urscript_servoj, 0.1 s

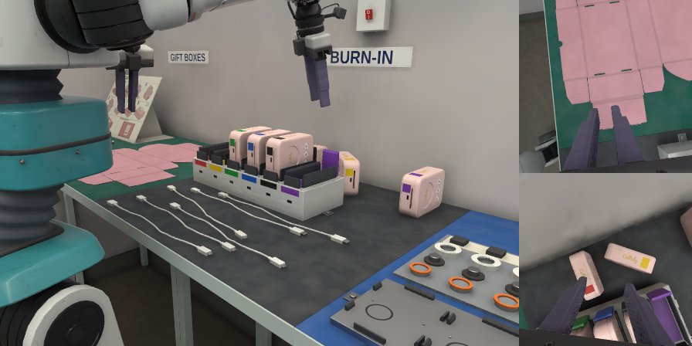R joints 106 28 -106 58 -84 79 -106, 663 -269 242, 25 -7 -97, -70 -70 -13, 57. L joints 103 38 -96 111 -92 102 -35, 444 212 214, 12 29 -95, 96 -28 4, 19. Torso joints 388. Base. Camera -327 -685 349, 82 50 -28, 52 -86 0
servoj([1.8487, 0.4958, -1.8549, 1.0046, -1.4656, 1.3838, -1.8530]) # right
rq_move(142) # right
servoj([1.7949, 0.6635, -1.6824, 1.9312, -1.6054, 1.7730, -0.6110]) # left
rq_move(217) # left
set_torso([0.388])
set_base([0.000, 0.000, 0.0000])

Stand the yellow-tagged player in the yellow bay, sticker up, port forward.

servoj([1.8242, 0.5002, -1.8505, 0.9734, -1.4518, 1.3742, -1.7230]) # right
set_base([0.000, 0.000, 0.0001])
